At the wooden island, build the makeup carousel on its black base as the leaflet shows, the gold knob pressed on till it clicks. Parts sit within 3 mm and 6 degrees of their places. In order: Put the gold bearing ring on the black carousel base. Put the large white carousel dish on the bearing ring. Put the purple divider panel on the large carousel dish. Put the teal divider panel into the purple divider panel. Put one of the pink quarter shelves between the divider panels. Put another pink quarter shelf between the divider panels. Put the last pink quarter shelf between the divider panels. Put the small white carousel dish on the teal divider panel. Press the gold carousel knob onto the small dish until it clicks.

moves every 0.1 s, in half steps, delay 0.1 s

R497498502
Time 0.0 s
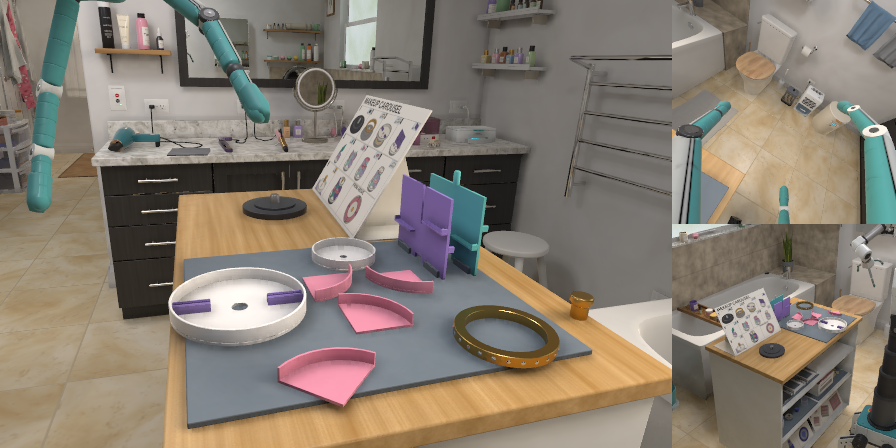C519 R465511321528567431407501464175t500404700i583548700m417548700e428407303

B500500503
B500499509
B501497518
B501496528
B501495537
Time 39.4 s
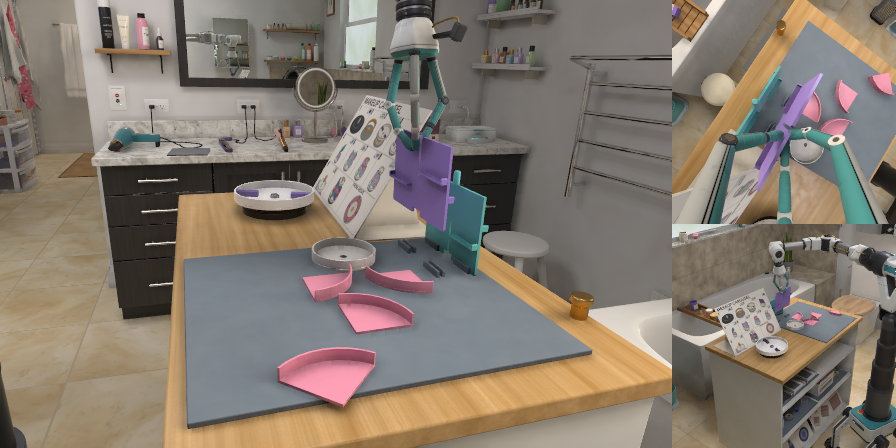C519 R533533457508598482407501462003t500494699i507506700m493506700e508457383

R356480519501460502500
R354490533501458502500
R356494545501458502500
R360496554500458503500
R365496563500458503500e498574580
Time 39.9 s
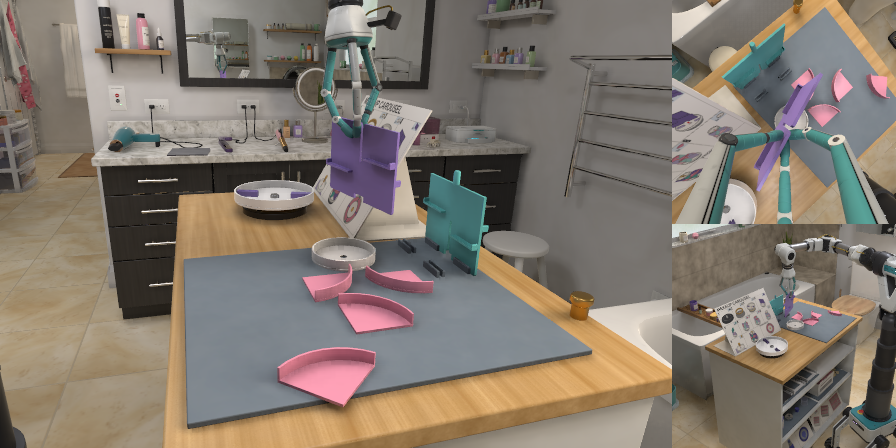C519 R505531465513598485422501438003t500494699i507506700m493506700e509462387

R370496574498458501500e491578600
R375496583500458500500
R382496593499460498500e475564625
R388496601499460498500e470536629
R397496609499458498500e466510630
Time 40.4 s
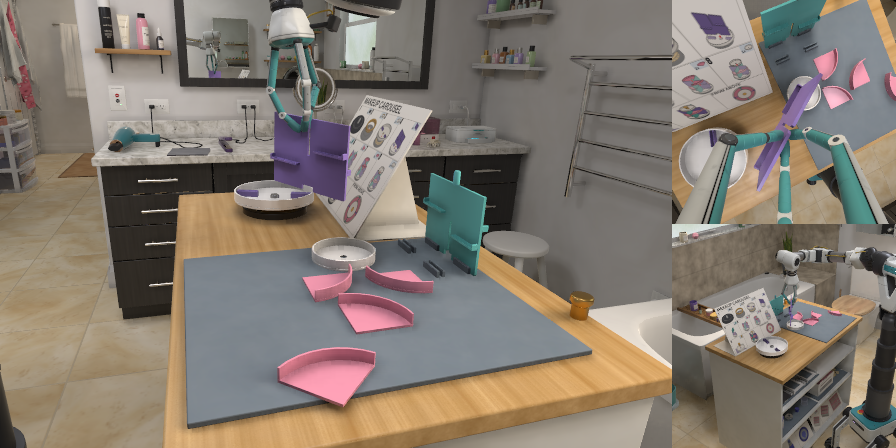C519 R482531482516598488442500418003t500494699i507506700m493506700e505476410

R406498615500458497500e462490625
R416502620500458497500e457476621
R424506624500458497500e452466618
R437510629499458496500e447470611
R447516631499458496500
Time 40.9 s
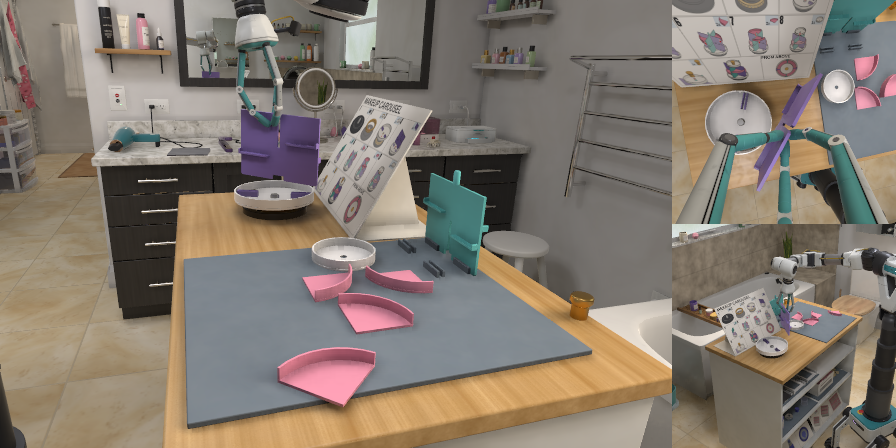C519 R466533507520598492468499405003t500494699i507506700m493506700e496473436

R460528626499460496500
R472538615499464496500
R484544585499470496500
R491542554500478497500
R497530525502486499500
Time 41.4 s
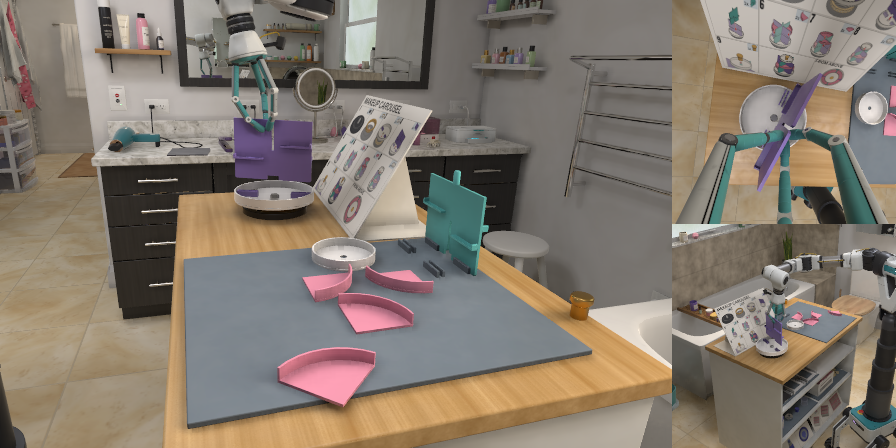C519 R462540528524597495491497400003t500494699i507506700m493506700e485474452

R497516510
hold
hold
hold
hold
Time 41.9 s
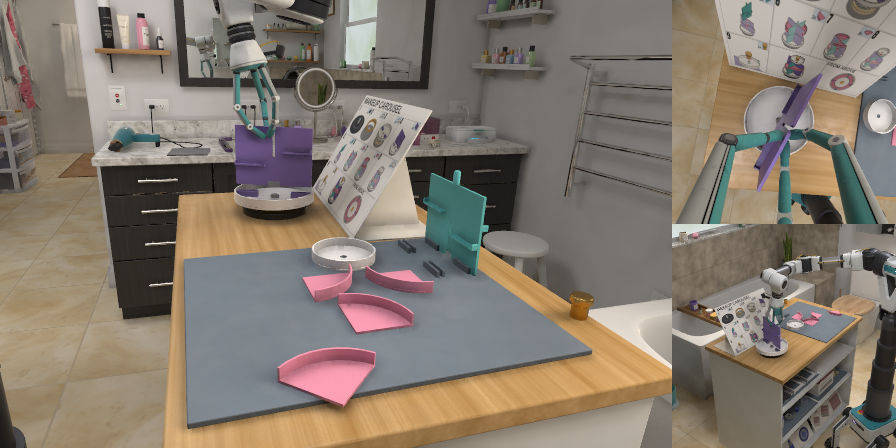C519 R462543530524597497494498400003t500494699i507506700m493506700e485475453

hold
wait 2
R496502495499500498500
R496506495
R496506495498500497500
hold
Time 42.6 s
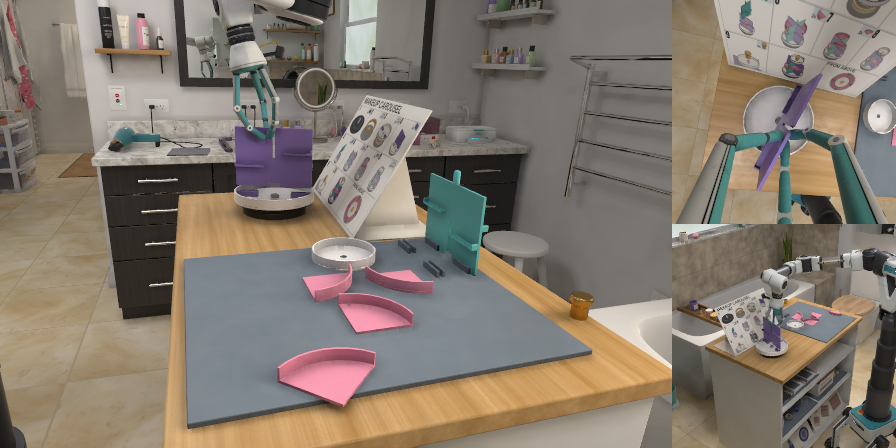C519 R462544529524597496494497400003t500494699i507506700m493506700e485475453

hold
hold
hold
hold
hold
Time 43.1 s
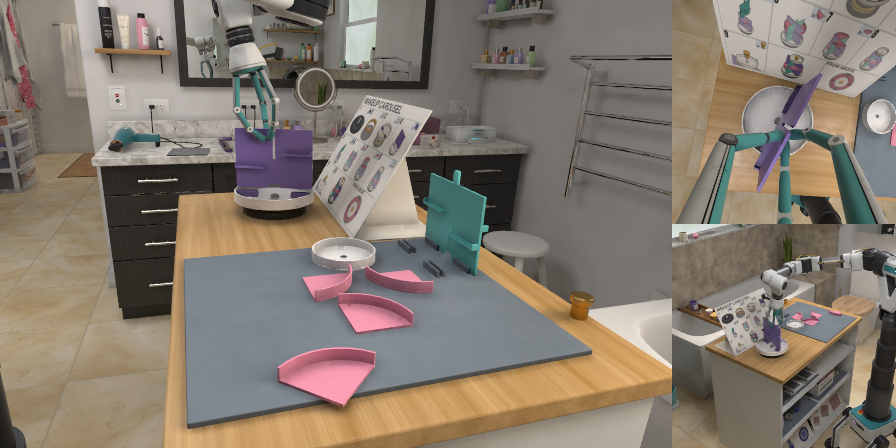C519 R462544529525597495494497400003t500494699i507506700m493506700e484475453

R496496498502502499500
hold
hold
R497496500500502500500
hold
hold
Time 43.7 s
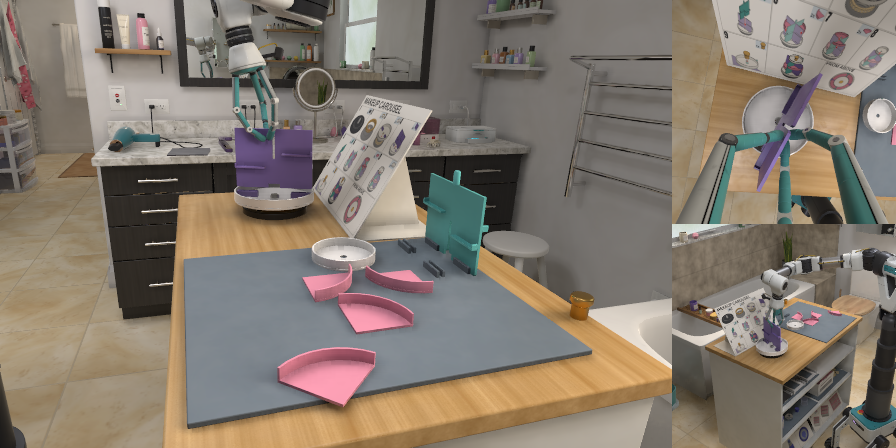C519 R462544529525597496493497400003t500494699i507506700m493506700e484475453

hold
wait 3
R498504497
R498512497
R498518497
R498520497
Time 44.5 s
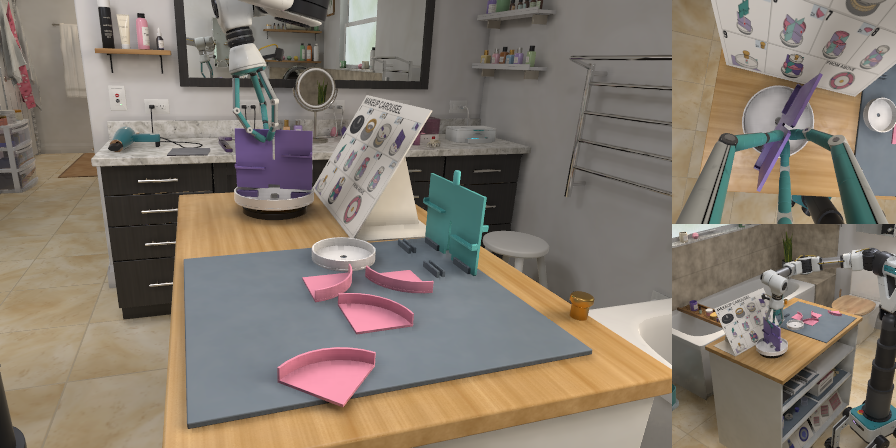C519 R462546529525597495492497400003t500494699i507506700m493506700e484476453

R496522498
R496522498
R498516497
hold
hold
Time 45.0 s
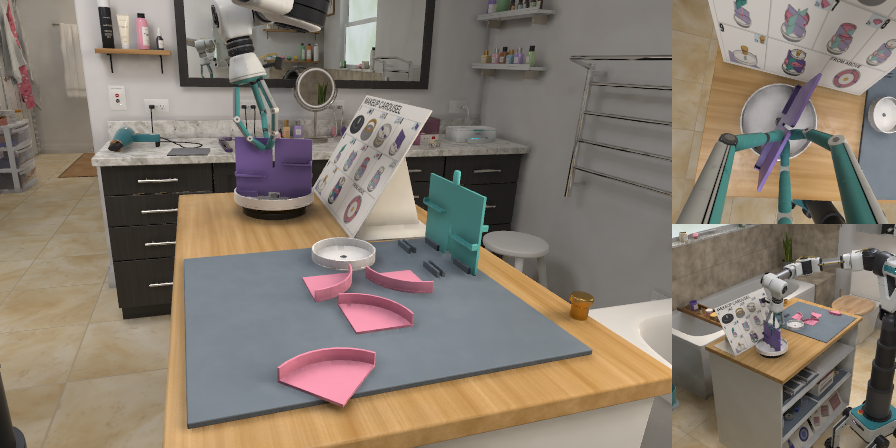C519 R462550529525597495492497400003t500494699i507506700m493506700e484477453

hold
Rt500487500i512507500m487507500
Rt500490498i512507499m488507499
Rt500490498i512507499m488507499
Rt500492500i506503500m495503500
